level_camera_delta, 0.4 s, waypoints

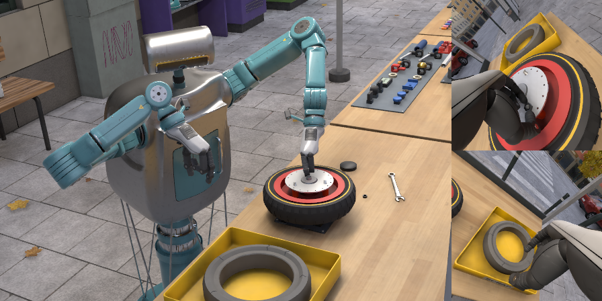R -125 748 1401, 0 100 0, 72 0 -70, 32, tips 16 15 124, 15 79 126, 6 44 74. L 178 904 1657, 0 100 0, 20 0 98, 9, tips 18 -30 106, 18 -64 108, 6 -43 73. Base. Camera 1020, -3 44 90, 100 8 0

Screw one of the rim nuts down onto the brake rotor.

R500500500500500500499t500500500m500500499 L499500503501457500501t500500501i500500500m500500500 B500500500
